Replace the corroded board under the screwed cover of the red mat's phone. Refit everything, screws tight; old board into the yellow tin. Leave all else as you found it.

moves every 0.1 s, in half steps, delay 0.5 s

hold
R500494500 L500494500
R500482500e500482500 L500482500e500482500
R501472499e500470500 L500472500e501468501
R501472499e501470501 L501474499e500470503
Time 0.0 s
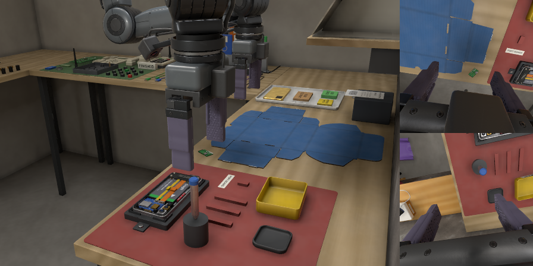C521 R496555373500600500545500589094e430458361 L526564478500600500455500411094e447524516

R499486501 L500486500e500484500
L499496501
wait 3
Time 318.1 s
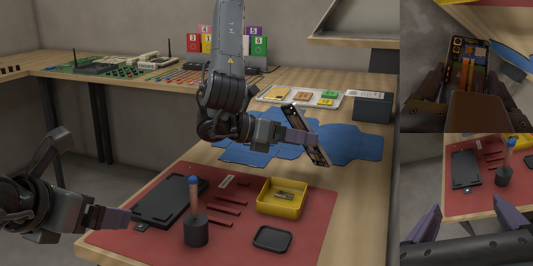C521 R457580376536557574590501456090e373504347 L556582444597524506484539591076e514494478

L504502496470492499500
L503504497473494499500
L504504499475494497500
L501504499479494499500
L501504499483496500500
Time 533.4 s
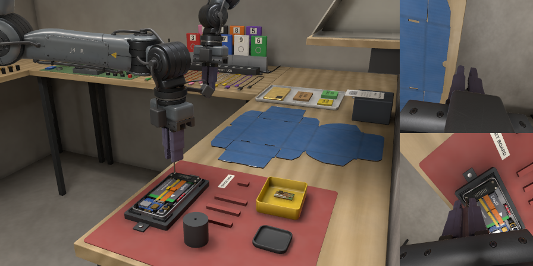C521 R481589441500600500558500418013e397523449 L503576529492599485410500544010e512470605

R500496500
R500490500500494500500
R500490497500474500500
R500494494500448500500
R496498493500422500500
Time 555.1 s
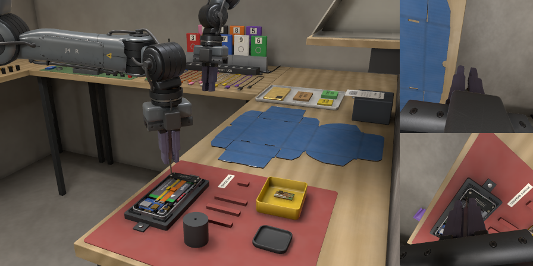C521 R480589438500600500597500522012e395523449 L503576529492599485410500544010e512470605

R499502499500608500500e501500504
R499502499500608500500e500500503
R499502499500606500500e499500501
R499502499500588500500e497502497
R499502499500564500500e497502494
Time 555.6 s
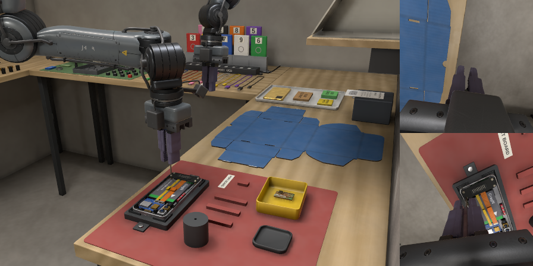C521 R480589438500600500568500427012e402522453 L503576529492599485410500544010e512470605

R500502500499534501500
R500502500499510501500
hold
hold
R499498499500492500500
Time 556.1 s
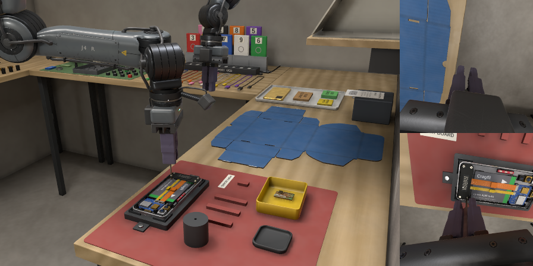C521 R480589438501600500481501402012e402522454 L503576529492599485410500544010e512470605

R499494499500482500500
R500494500500464500500
R501496499500444500500
R500498500500420500500
R500498500500402500500
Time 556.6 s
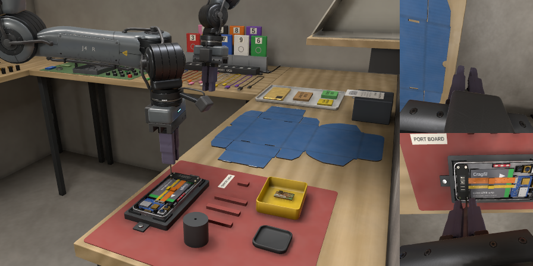C521 R480589438500600500472500404012e402522453 L503576529492599485410500544010e512470605

R500498500500394500500
R501500501501394499500
R499500501501394499500
R499500501500394500500
R500500500500392500500
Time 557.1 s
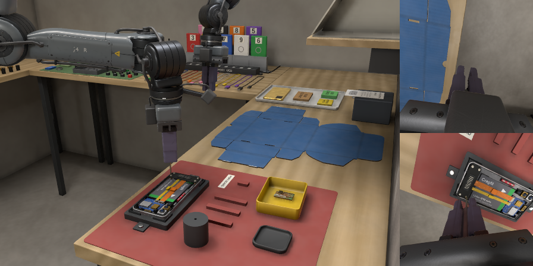C521 R479588437500600500525500403012e399523449 L503576529492598485410500544010e512470605

R500500500501392501500
R500500500500394500500
R500500500500394500500
R500500500500392500500
R500500500500392500500
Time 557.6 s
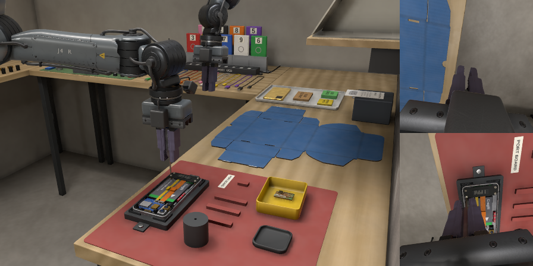C521 R479588438500600500596500472012e392523446 L503576529492598485410500544010e512470605

R499500499501394501500
R499500499501394501500
R500500500500392500500
R501500501500394500500
R500500500501394501500
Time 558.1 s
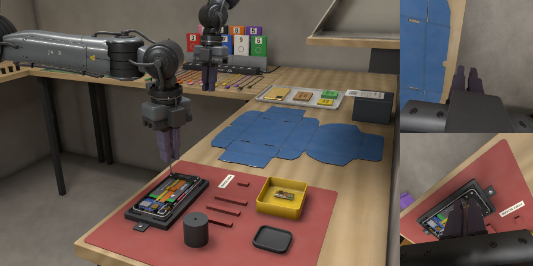C521 R479588438500600499572500569012e390523445 L503576529492599485410500544010e512470605

R500498500501394501500e521500493
R500498500500394500500
R501500499500392500500
R500502500501392501500
R500500500501394501500
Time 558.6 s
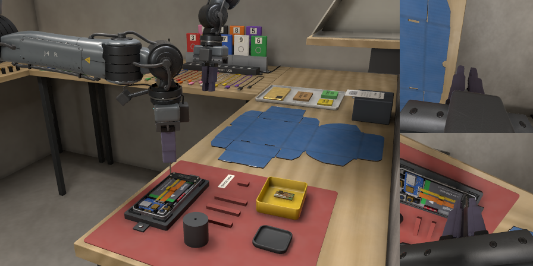C521 R479588438500600500488500599012e390523445 L503576529492599485410500544010e512470605

R501498501500394500500
R500500500500392500500e518498482
R500500500501392501500e508500494
R500500500501394501500e503502503
R501500501500392500500e500502500
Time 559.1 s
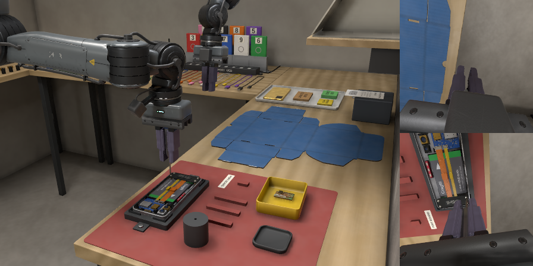C521 R479588437500600500405500530012e396523442 L503576529492599485410500544010e512470605

R500500500500396500500e499502499
R500500500500414500500e497500500
R500500500500436500500
R500500500500464500500e500500497
hold
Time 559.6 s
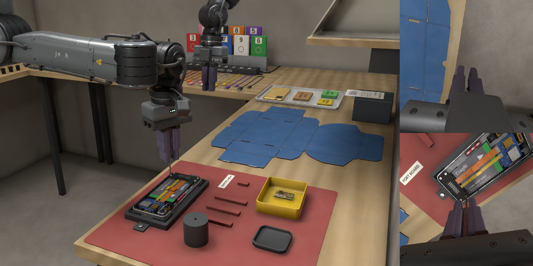C521 R479588438500600500425500433012e400522439 L503576529492599485410500544010e512470605

R499500501
hold
hold
hold
hold
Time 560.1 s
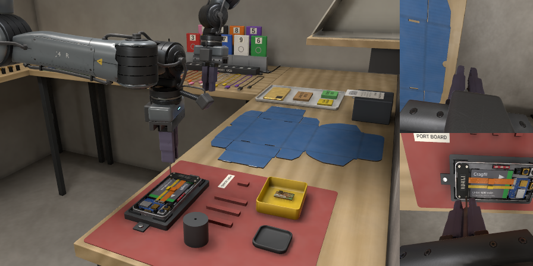C521 R479588437500600500476500403012e400522438 L503576529492599485410500544010e512470605

R501502501
R503504500
R501504499
R501504499
R500504500
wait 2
R499502501500524500500
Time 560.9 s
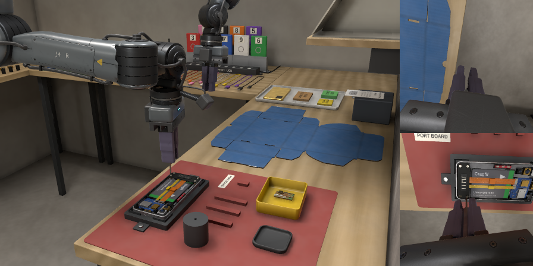C521 R479589438500600500477500403012e400522438 L503576529492599485410500544010e512470605

R500502500500554500500
R500504500500580500500
R499504501500600500500
R497504500500608500500
R497504500500610500500
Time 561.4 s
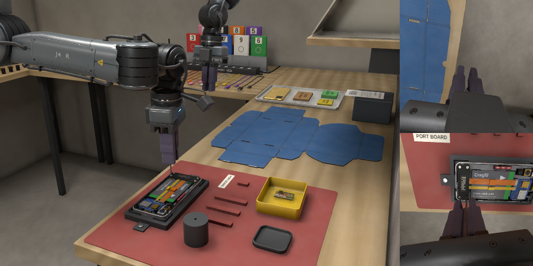C521 R480589438500600500477500403012e400522437 L503576529492599485410500544010e512470605

R499504501500610500500
R499504501500610500500
R499504501500610500500
R499504501500610500500
R499502501501610499500
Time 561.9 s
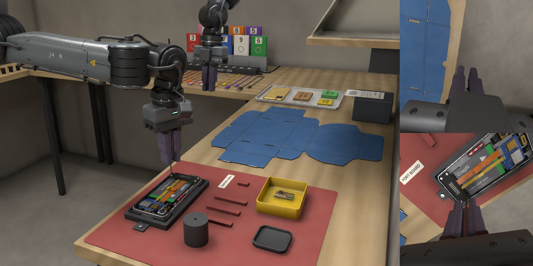C521 R480589437500600500421500439012e395523442 L503576529492599485410500544010e512470605

R499502501501610499500
R499504501500610500500
R499502501500610500500
R499502501500608500500
R499502501500608500500
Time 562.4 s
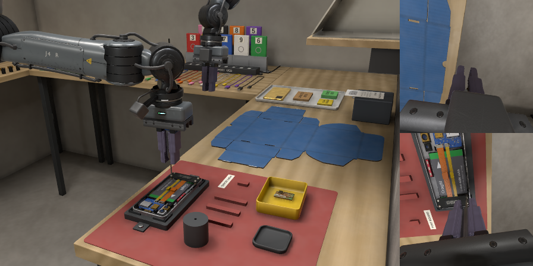C521 R480589437500600500412500548012e391522444 L503576529492599485410500544010e512470605

R499502501501608501500
R499502501503610500500
R499502501500608500500
R499502501500608500500
R500502500500608500500
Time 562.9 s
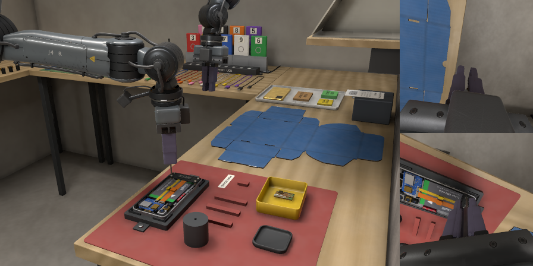C521 R479589438500600500498500600012e390522446 L503576529492599485410500544010e512470605

R500502500500608500500
R500502500500608500500e534500523
R500502500500608500500
R500502500500608500500
R500502500500608500500e521498521
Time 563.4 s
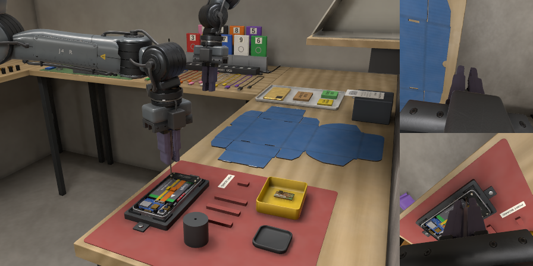C521 R479589438500600500580500560012e393523448 L503576529492599485410500544010e512470605

R500502500500608500500e506500508
R499502499500608500500e500500503
R499502499500608500500e500500503
R499502499500604500500e500500500
R500502500500586500500e499500499
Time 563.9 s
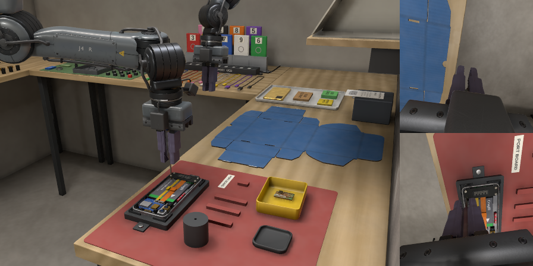C521 R479589438500600500592500461012e402522454 L503576529492599485410500544010e512470605

R500502500500564500500e499500496
R500502500499536501500
hold
R499502499500500500500
hold
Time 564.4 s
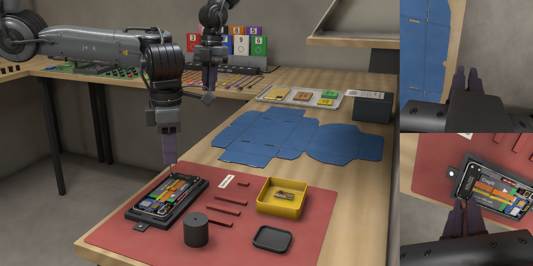C521 R480589438501600500502500400012e402522455 L503576529492599485410500544010e512470605

hold
R500498500500492500500
R500494500500482500500
R500494500500464500500
R501496499500444500500
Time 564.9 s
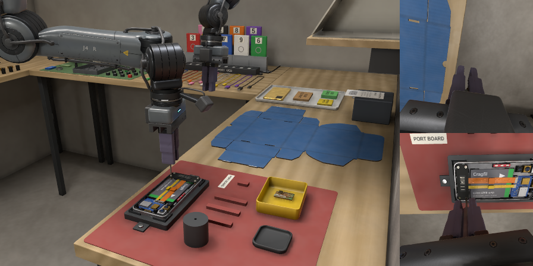C521 R480589438500600500471500404012e403522454 L503576529492599485410500544010e512470605

R500498500500420500500
R500498500500402500500
R500500500500394500500
R500500500501392499500
R499500501500394500500
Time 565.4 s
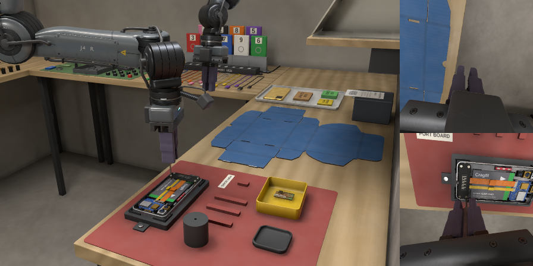C521 R480589438500600500486500401012e401523452 L503576529492599485410500544010e512470605

R499498501500394500500
R500500500501392501500
R500500500501394501500
R500500500501394499500
R500500500501392499500
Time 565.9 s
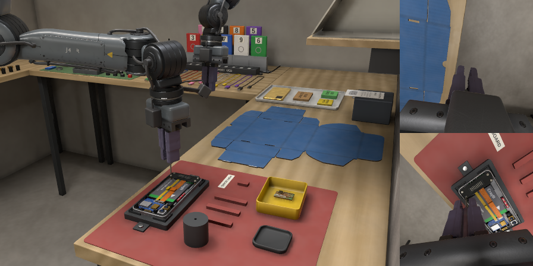C521 R479588438500600500570500428012e395523448 L503576529492599485410500544010e512470605

R499500501500392500500
R500500500500394500500
R499500499500394500500
R500500500500394500500
R500500500500392500500
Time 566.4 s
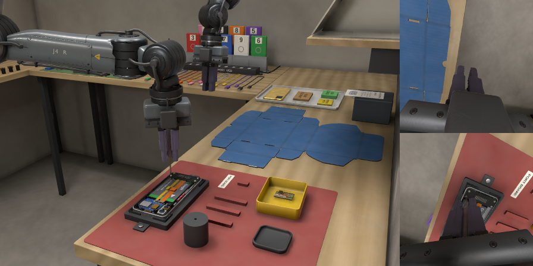C521 R479588438500600500597500523012e390523446 L503576529492599485410500544010e512470605

R500500500501392501500
R500500500501394501500
R503498500500394500500
R501498499500392500500e521500484
R499500499500392500500
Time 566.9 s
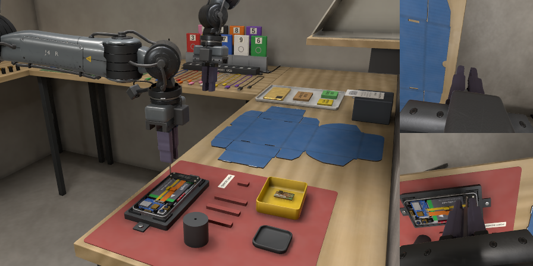C521 R479588438500600500529500596012e389523445 L503576529492599485410500544010e512470605

R500500500501394501500
R500502503501394501500
R501500501500392500500
R499500499500392500500e518500482
R500500500500394500500e510500496
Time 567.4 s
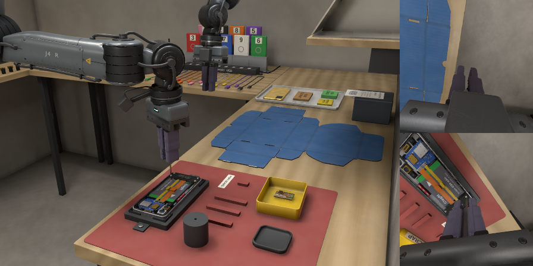C521 R479588438500600500432500574012e393523443 L503576529492599485410500544010e512470605

R500500503501394501500e504502501
R501500501500394500500e503498497
R501500499500396500500e501500496
R499500499500412500500e499500501
R500498500500436500500e496500504
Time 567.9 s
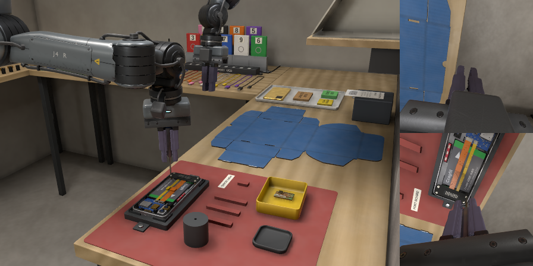C521 R479588437500600500402500479012e399522438 L503576529492598485410500544010e512470605

R500498500500464500500
R500500500
hold
hold
hold
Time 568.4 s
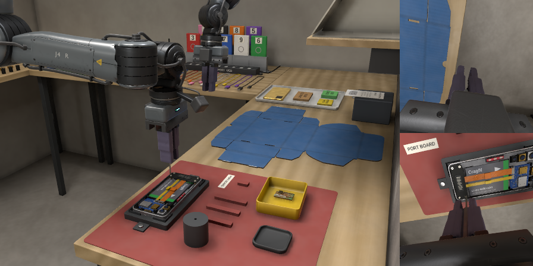C521 R479588438500600500462500408012e400522438 L503576529492599485410500544010e512470605

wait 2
R501502501
R503504500
R501504499
R501504499
R500504500
hold
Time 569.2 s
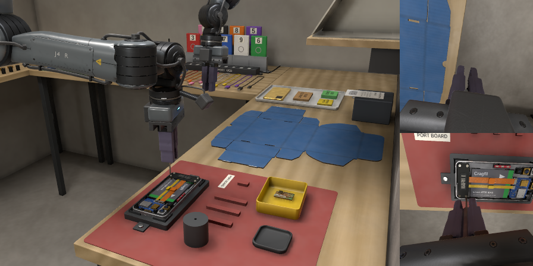C521 R479588438500600500477500403012e400522438 L503576529492599485410500544010e512470605

hold
R499502501500526500500
R500502500500556500500
R499504501500582500500
R499504501500602500500
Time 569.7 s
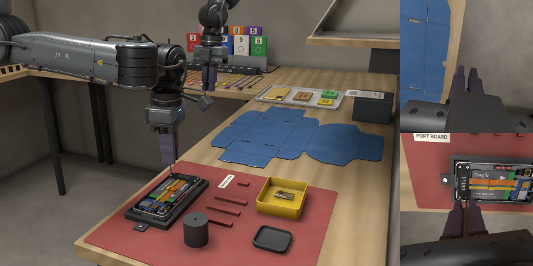C521 R480589438500600500477500403012e400522437 L503576529492599485410500544010e512470605

R499504501500610500500
R499504501500612500500
R499504501500612500500
R497504500500612500500
R499504501501612499500
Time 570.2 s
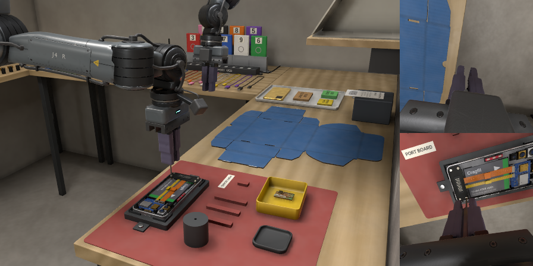C521 R480589437500600500442500418012e397522439 L503576529492599485410500544010e512470605

R499504501501612499500
R499504501500612500500
R499502501501614501500
R499502501500612500500
R499504501500612500500
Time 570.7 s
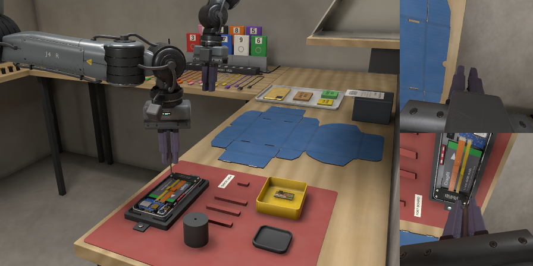C521 R480589437500600500401500511012e392522443 L503576529492599485410500544010e512470605

R499502501500612500500
R499502501500612500500
R499502501500612500500
R499502501500612500500
R500502500501610499500
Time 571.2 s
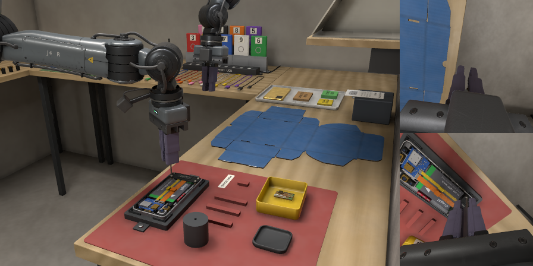C521 R479589437500600500453500588012e390522445 L503576529492599485410500544010e512470605

R500502500501610499500
R500502500500612500500e530502518
R500502500500608500500
R500502500500590500500
R500502500500570500500
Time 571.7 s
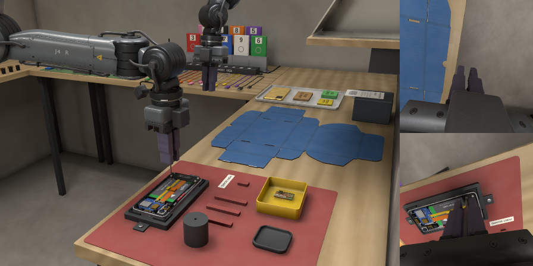C521 R479589438500600499564500577012e392522447 L503576529492599485410500544010e512470605

R497502500500564500500
R499502499500562500500
R500502500501558501500e513498510
R500502500500552500500e506500500
hold
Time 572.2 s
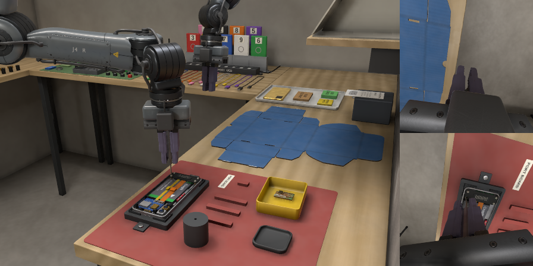C521 R480589438501600500599499489012e398522451 L503576529492599485410500544010e512470605

R499502501500500500500
Re493500490
hold
hold
hold
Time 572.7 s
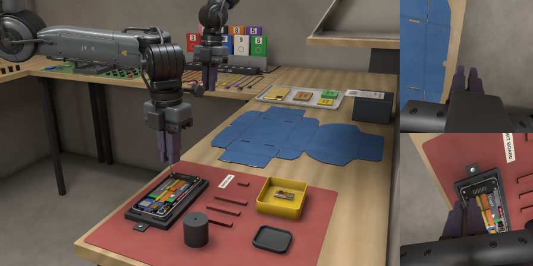C521 R480589438500600500578500438012e402522454 L503576529492599485410500544010e512470605

R500486500
R501474496
R506472480e494500449
R511476463501494501500e498498459
R520480435500472500500e510498473
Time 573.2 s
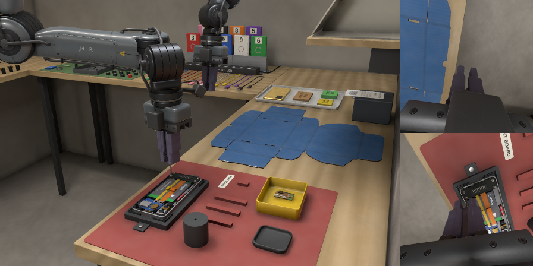C521 R480589438501600500578499437012e401522453 L503576529492599485410500544010e512470605

R527484408500446500500
R531486392500418500500
R532486388500396500500
R531488392500388500500
R528492401501388499500
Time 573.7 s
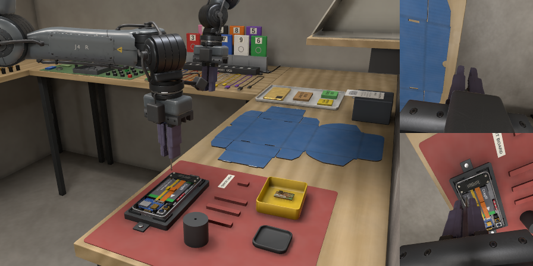C521 R481584434500600500579500439012e400523443 L503576529492598485410500544010e512470605

R522500421501388499500
R517506441499390499500
R513512456499408499500
R510512465500432500500
R507506482500464500500
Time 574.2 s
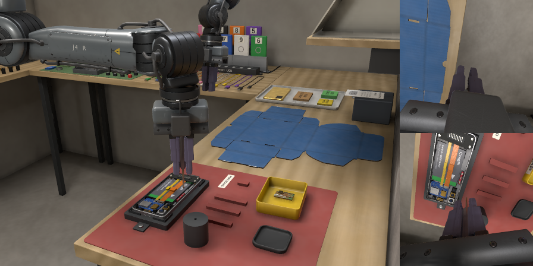C521 R488580408499600500600501504012e408522439 L503576529492599485410500544010e512470605

R503502494
hold
R500500500500500500500
hold
hold
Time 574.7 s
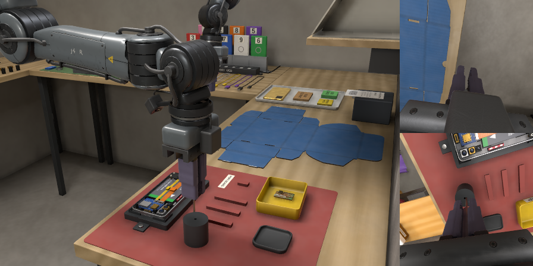C521 R493582389499600501548500588012e416520434 L503576529492599485410500544010e512470605

hold
R500506500
R500514500
R500514500
R500512500
hold
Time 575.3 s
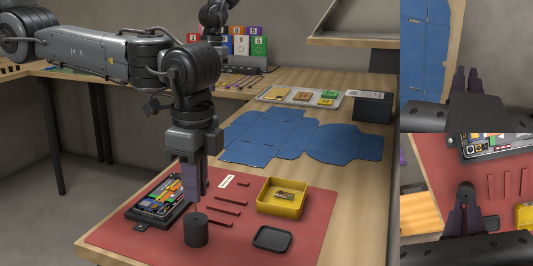C521 R494582388500600501544500590012e416520434 L503576529492599485410500544010e512470605

R500502500
hold
hold
R500518500
R500534500
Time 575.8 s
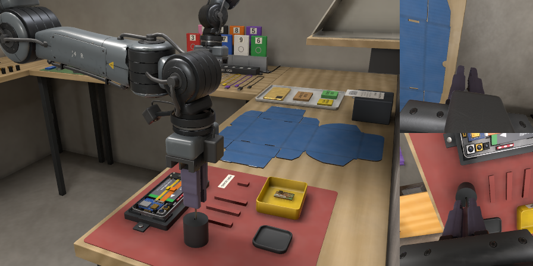C521 R494585388500600501544500590012e417519434 L503576529492599485410500544010e512470605

R500534500
R500526500
R500514500
hold
hold
R500498500500500500524
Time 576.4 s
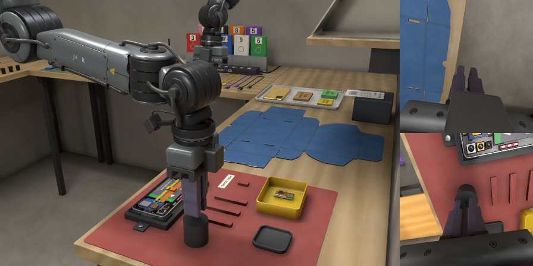C521 R494590388499600501544500590012e418519434 L503576529492599485410500544010e512470605

hold
R500500500
hold
hold
hold
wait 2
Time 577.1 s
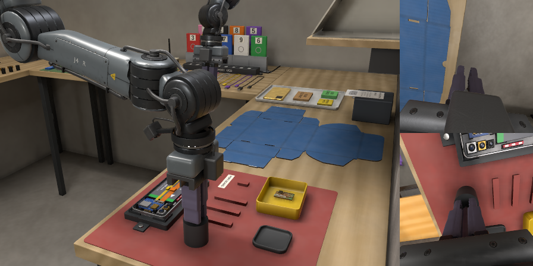C521 R494593388500600501544500590017e418519434 L503576529492599485410500544010e512470605

R500484500500500500526
R500464500
R500440500
R500420500
R500414500
R500420500
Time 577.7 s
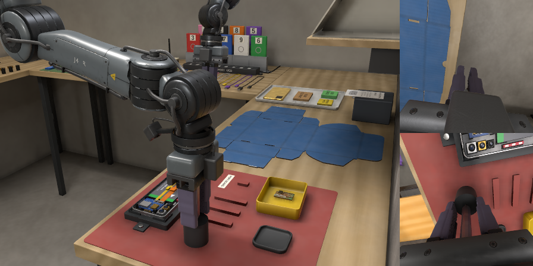C521 R494593388500600501544500590036e418519434 L503576529492599485410500544010e512470605

R500438500500500500500
R500460500
R500482500
hold
hold
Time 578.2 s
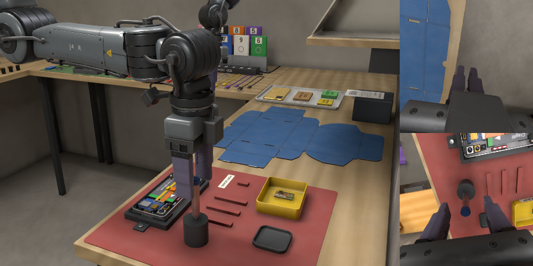C521 R494577388500600500544500590058e416520434 L503576529492598485410500544010e512470605

hold
hold
hold
Re504500513
hold
